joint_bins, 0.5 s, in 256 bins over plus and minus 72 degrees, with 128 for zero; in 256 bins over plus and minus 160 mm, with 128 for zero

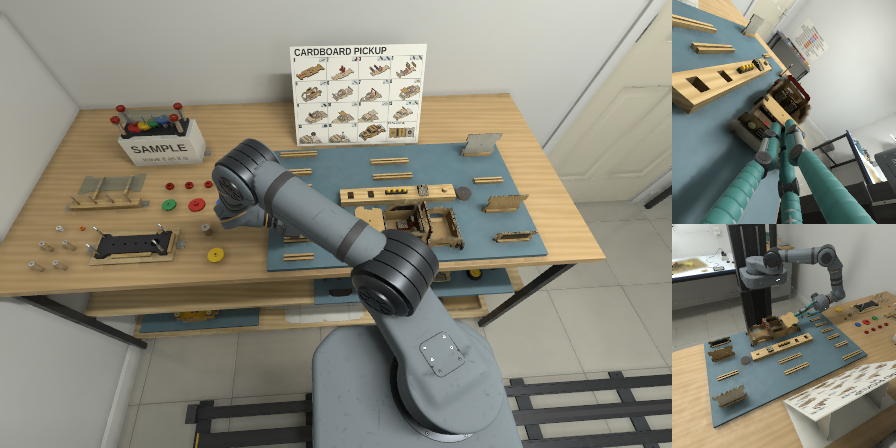R joints -24 -27 75 85 -73 111 -139, 453 92 90, 0 -96 -26, 1 -26 96, 9. Torso joints 775. Base. Camera 10 165 775, 54 -3 -84, -6 -100 0

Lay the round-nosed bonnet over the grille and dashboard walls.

129 128 130 127 128 126 131 15 128 128 128 128
